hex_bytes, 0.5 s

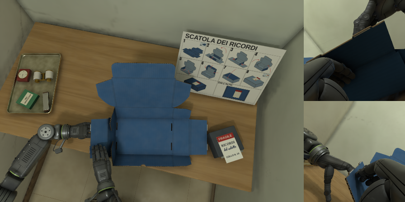R -234 881 63, -32 74 59, -10 -64 76, 81, tips 13 -11 103, 17 90 104, 3 90 105, -10 90 102, -24 88 86. L -248 917 165, 71 70 3, -70 71 -4, 75, tips 12 4 104, 17 -84 105, 4 -83 105, -11 -83 103, -23 -82 89. Base. Camera 1769, -1 94 33, 100 1 0

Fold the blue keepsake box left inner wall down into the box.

6AF9046A78DE76B80A0008008008008008008008008008008008008008008008008098757C079E8007FE105800800800800800800800800800800800800800800800800800800
